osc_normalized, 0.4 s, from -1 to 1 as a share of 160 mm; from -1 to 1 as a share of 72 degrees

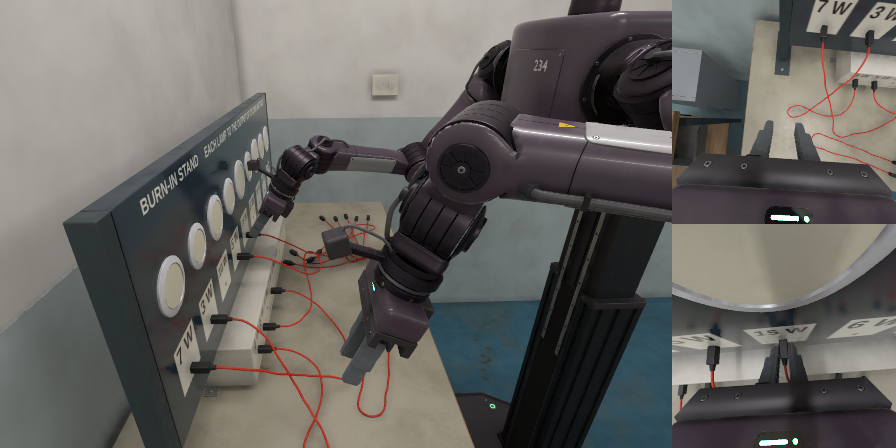R 672 -153 186, 57 0 -82, -1 -100 0, 12. L 466 346 258, 41 0 -91, 0 -100 0, 30. Base. Camera 495 669 596, -3 -90 -43, -100 3 -1

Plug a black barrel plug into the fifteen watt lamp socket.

[0.001, -0.004, 0.000, -0.001, 0.004, 0.000, 0.53, 0.000, 0.000, 0.000, 0.000, 0.000, 0.000, 0.45, 0.000, 0.000, 0.000]
